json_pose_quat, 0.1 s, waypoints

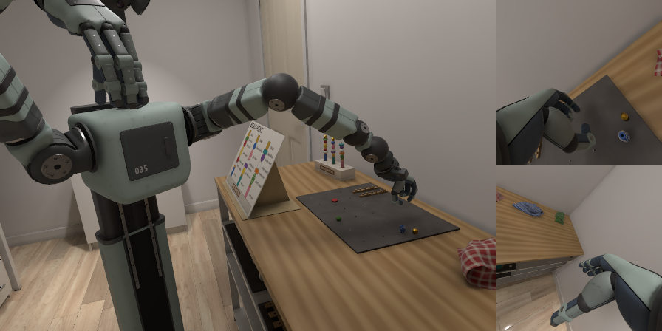R 517 -221 467, 0 0 -100, 100 0 0, 81, tips 13 -10 103, 18 89 104, 3 90 105, -11 90 102. L 562 519 73, 7 -3 -100, -27 -96 1, 15, tips 14 -20 90, 14 -59 92, 5 -37 62, -9 -34 55. Base. Camera 886 -377 482, -70 65 -28, 70 71 -9
{"right": {"position": [0.517, -0.221, 0.467], "rotation": [0.000, -0.707, -0.707, 0.001], "gripper": 0.081, "thumb": [0.013, -0.010, 0.103], "index": [0.018, 0.089, 0.104], "middle": [0.003, 0.090, 0.105], "ring": [-0.011, 0.090, 0.102]}, "left": {"position": [0.562, 0.519, 0.073], "rotation": [0.008, 0.990, -0.138, 0.039], "gripper": 0.015, "thumb": [0.014, -0.020, 0.090], "index": [0.014, -0.059, 0.092], "middle": [0.005, -0.037, 0.062], "ring": [-0.009, -0.034, 0.055]}, "base": [0.000, 0.000, 0.000]}

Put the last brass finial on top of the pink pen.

{"right": {"position": [0.517, -0.222, 0.467]}, "left": {"position": [0.591, 0.494, 0.053], "rotation": [0.022, 0.986, -0.159, 0.038], "index": [0.014, -0.058, 0.092], "ring": [-0.009, -0.034, 0.054]}}
